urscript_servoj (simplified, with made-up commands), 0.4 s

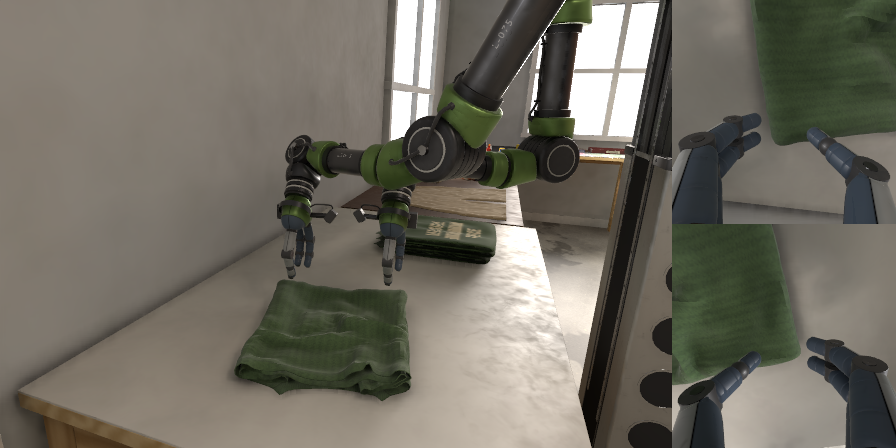R joints -33 -9 106 31 -79 117, 350 4 89, 2 -8 -100, 9 -99 8, 50, tips 0 -34 146, 12 33 147, -12 33 146. L joints -26 23 66 -35 -109 -64, 543 57 89, -1 0 -100, -10 100 0, 50, tips 0 34 146, 12 -33 147, -12 -33 147. Torso joints 751. Base. Camera 160 850 431, 34 -90 -27, -93 -36 2
right: servoj([-0.5831, -0.1646, 1.8499, 0.5360, -1.3803, 2.0343])
right: rq_move(154)
right: set_thumb([0.000, -0.034, 0.146])
right: set_index([0.012, 0.033, 0.147])
right: set_middle([-0.012, 0.033, 0.146])
left: servoj([-0.4599, 0.3975, 1.1439, -0.6129, -1.8940, -1.1104])
left: rq_move(154)
left: set_thumb([0.000, 0.034, 0.146])
left: set_index([0.012, -0.033, 0.147])
left: set_middle([-0.012, -0.033, 0.147])
set_torso([0.751])
set_base([0.000, 0.000, 0.0000])

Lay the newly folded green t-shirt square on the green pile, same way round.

right: servoj([-0.5958, -0.1651, 1.8529, 0.5294, -1.3759, 2.0456])
right: rq_move(152)
right: set_thumb([0.000, -0.035, 0.146])
right: set_middle([-0.012, 0.033, 0.147])
left: servoj([-0.4561, 0.3854, 1.1647, -0.6140, -1.8972, -1.1168])
left: rq_move(153)
set_base([0.008, -0.015, 0.0000])
